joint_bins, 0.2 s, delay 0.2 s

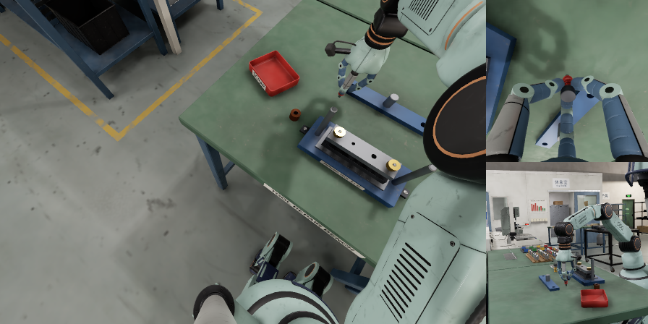R joints -27 36 63 -5 71 27, 537 271 56, 0 1 -100, 100 1 0, 12, tips 0 -13 145, 13 8 146, -12 7 145. Torso joints 160. Base. Camera 25 245 534, 28 23 -93, 62 -78 0

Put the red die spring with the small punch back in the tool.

128 125 128 128 130 128 0 128 128 128 128 128 128 128 128 128 128 128 128 128
